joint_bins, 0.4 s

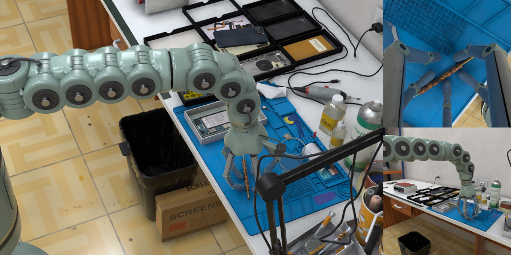R joints 35 28 -10 1 0 27 -171, 673 -242 19, 14 -6 -99, -90 41 -16, 42, tips 0 -27 191, 26 -8 191, 16 22 192, -16 22 192, -26 -8 191. Torso joints 54. Camera 134 -1015 1158, 30 62 -72, 91 -41 3

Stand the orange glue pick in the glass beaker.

128 128 128 128 128 128 128 59 128 128 128 128 128 128 128 128 128 128 128 128 128 128 128 128
